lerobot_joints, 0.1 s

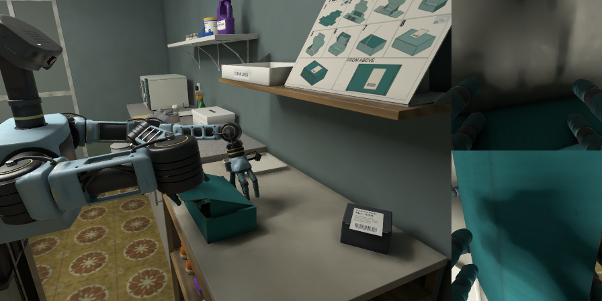R joints 98 22 -94 123 -117 92 101, 430 -7 1008, 54 1 -84, -84 -1 -54, 96, tips 19 -56 131, 19 56 131, -19 56 131, -19 -56 131. L joints 80 4 -73 41 -95 77 -54, 625 -5 939, 7 -34 -94, 1 -94 35, 80, tips 18 48 131, 19 -48 131, -19 -48 131, -19 48 131. Torso joints 694. Base. Camera 243 -801 1403, 35 88 -33, 93 -38 -4
{"right_j1.pos": 97.6, "right_j2.pos": 21.8, "right_j3.pos": -93.6, "right_j4.pos": 122.6, "right_j5.pos": -117.0, "right_j6.pos": 91.6, "right_j7.pos": 100.5, "right_grip.pos": 86, "right_thumb_x.pos": 18.7, "right_thumb_y.pos": -55.9, "right_thumb_z.pos": 131.4, "right_index_x.pos": 18.6, "right_index_y.pos": 55.9, "right_index_z.pos": 130.7, "right_middle_x.pos": -18.6, "right_middle_y.pos": 56.0, "right_middle_z.pos": 131.1, "right_ring_x.pos": -18.6, "right_ring_y.pos": -55.5, "right_ring_z.pos": 131.2, "left_j1.pos": 79.9, "left_j2.pos": 3.6, "left_j3.pos": -73.3, "left_j4.pos": 41.1, "left_j5.pos": -94.7, "left_j6.pos": 77.4, "left_j7.pos": -54.3, "left_grip.pos": 71, "left_thumb_x.pos": 18.2, "left_thumb_y.pos": 48.1, "left_thumb_z.pos": 130.9, "left_index_x.pos": 18.6, "left_index_y.pos": -47.8, "left_index_z.pos": 130.9, "left_middle_x.pos": -18.6, "left_middle_y.pos": -48.4, "left_middle_z.pos": 131.4, "left_ring_x.pos": -18.6, "left_ring_y.pos": 47.8, "left_ring_z.pos": 131.0, "t1.pos": 693.7, "forward.pos": 0.0, "left.pos": 0.0, "turn_left.pos": 0.0}

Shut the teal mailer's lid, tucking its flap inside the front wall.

{"right_j1.pos": 96.8, "right_j2.pos": 22.0, "right_j3.pos": -94.7, "right_j4.pos": 120.1, "right_j5.pos": -118.4, "right_j6.pos": 89.6, "right_j7.pos": 98.6, "right_grip.pos": 86, "right_thumb_x.pos": 18.7, "right_thumb_y.pos": -56.2, "right_thumb_z.pos": 131.3, "right_index_x.pos": 18.6, "right_index_y.pos": 56.0, "right_index_z.pos": 130.6, "right_middle_x.pos": -18.6, "right_middle_y.pos": 55.4, "right_middle_z.pos": 130.6, "right_ring_x.pos": -18.6, "right_ring_y.pos": -55.9, "right_ring_z.pos": 131.2, "left_j1.pos": 79.9, "left_j2.pos": 3.6, "left_j3.pos": -73.4, "left_j4.pos": 41.1, "left_j5.pos": -94.7, "left_j6.pos": 77.3, "left_j7.pos": -54.3, "left_grip.pos": 72, "left_thumb_x.pos": 18.2, "left_thumb_y.pos": 48.3, "left_thumb_z.pos": 130.8, "left_index_x.pos": 18.6, "left_index_y.pos": -48.2, "left_index_z.pos": 130.9, "left_middle_x.pos": -18.6, "left_middle_y.pos": -48.1, "left_middle_z.pos": 131.3, "left_ring_x.pos": -18.6, "left_ring_y.pos": 48.1, "left_ring_z.pos": 130.8, "t1.pos": 693.9, "forward.pos": 0.0, "left.pos": 0.1, "turn_left.pos": 0.0}
